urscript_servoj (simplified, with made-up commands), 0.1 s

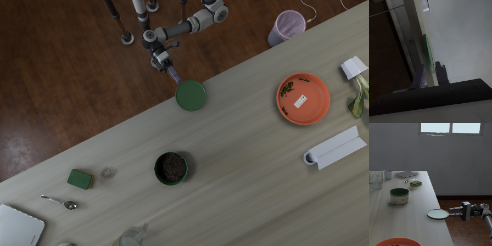R joints -30 32 135 131 70 -97 17, 459 -335 715, 94 -33 0, 0 0 100, 26. Torso joints 484. Camera 647 -547 1750, -5 7 -100, 81 58 0
servoj([-0.5191, 0.5506, 2.3642, 2.2908, 1.2184, -1.6969, 0.2881])
rq_move(195)
set_torso([0.484])

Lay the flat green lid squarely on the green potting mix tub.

servoj([-0.5319, 0.5711, 2.3516, 2.2940, 1.1940, -1.6812, 0.2769])
